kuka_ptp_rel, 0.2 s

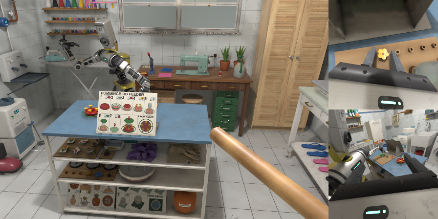R joints 60 26 3 98 -53 97 -25, 367 -153 446, -22 97 -7, 97 23 6, 110. L joints -43 45 72 73 -101 60 -38, 178 767 39, 61 32 -73, 46 -89 -1, 40. Torso joints 364. Base. Camera 952 2350 880, -50 -76 -42, -84 55 0

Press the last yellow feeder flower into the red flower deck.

L: PTP_REL {A1 0.02, A2 0.02, A3 -0.03, A4 -0.05, A5 0.02, A6 0.00, A7 -0.04}
L: GRIP(0.4)
